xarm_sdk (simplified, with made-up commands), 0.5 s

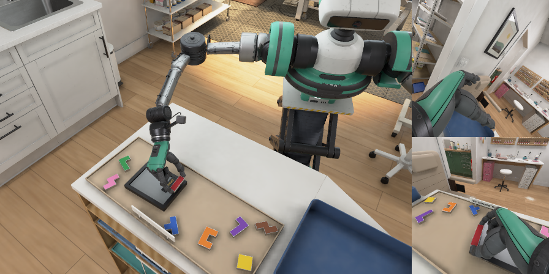R 542 -481 55, 20 53 -82, 94 -33 1, 37, tips 15 10 125, 15 81 126, 6 44 67, -10 41 59, -22 40 54. L 517 129 429, 69 -67 -27, -72 -68 -14, 96, tips 15 12 123, 21 -106 124, 4 -106 125, -13 -107 122, -28 -104 102. Base. Camera 1082 -292 836, -69 -12 -71, -17 99 0
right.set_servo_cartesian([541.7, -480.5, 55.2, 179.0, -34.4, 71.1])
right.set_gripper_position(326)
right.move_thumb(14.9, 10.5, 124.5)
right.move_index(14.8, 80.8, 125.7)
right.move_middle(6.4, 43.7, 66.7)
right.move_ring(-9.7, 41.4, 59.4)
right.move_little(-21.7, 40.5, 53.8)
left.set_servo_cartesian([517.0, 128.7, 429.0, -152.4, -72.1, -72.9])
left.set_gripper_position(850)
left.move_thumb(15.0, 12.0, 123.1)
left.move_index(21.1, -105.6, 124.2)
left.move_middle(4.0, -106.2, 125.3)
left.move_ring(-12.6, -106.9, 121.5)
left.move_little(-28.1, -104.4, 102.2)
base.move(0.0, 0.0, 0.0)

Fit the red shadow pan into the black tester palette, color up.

right.set_servo_cartesian([539.3, -494.8, 42.3, 178.8, -44.0, 67.8])
right.set_gripper_position(193)
right.move_thumb(14.9, 16.1, 124.4)
right.move_index(15.2, 75.1, 125.5)
right.move_middle(6.4, 43.7, 66.6)
right.move_ring(-9.8, 41.5, 59.3)
right.move_little(-21.5, 40.5, 53.6)
left.set_servo_cartesian([517.3, 128.9, 428.8, -152.4, -72.1, -72.8])
base.move(-0.3, -0.1, 0.0)
